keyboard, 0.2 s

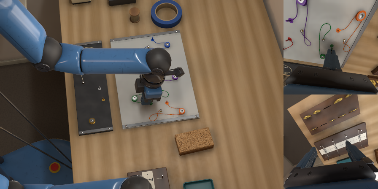R -34 1279 317, 0 100 0, 7 0 100, 94. L -16 1343 706, -17 99 -3, 17 0 -99, 1. Base. Camera 1372, -2 88 48, 100 2 0

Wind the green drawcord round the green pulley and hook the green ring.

L> f4 s1 q4 x1
